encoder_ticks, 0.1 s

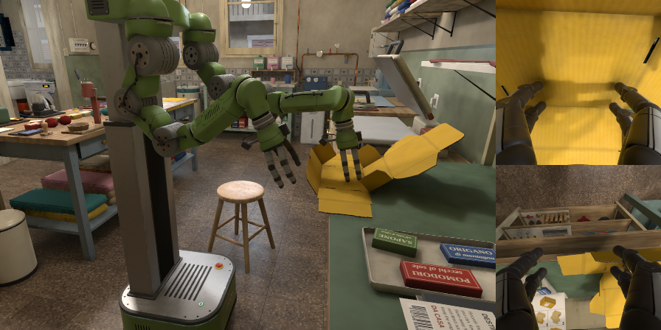R joints 12 -33 71 89 52 -125 -52, 494 -253 907, 46 4 -89, 4 100 6, 105, tips 18 -60 146, 18 60 147, -18 60 147, -18 -61 147. L joints -21 43 27 28 27 -102 -39, 692 -22 841, 25 -1 -97, 3 100 0, 106, tips 18 62 147, 18 -60 146, -18 -61 146, -18 60 147. Torso joints 638. Base. Camera 558 -1094 1218, -20 92 -33, 98 21 0
2186,1677,2852,3065,2639,620,1459,105,18,-60,146,18,60,147,-18,60,147,-18,-61,147,1804,2538,2355,2366,2354,892,1603,106,18,62,147,18,-60,146,-18,-61,146,-18,60,147,638,0,0,2048

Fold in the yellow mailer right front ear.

2200,1668,2806,3063,2602,724,1388,105,18,-60,146,18,61,147,-18,60,146,-18,-61,146,1808,2548,2317,2375,2349,910,1592,106,19,61,147,18,-61,146,-18,-61,146,-18,60,147,634,0,0,2048
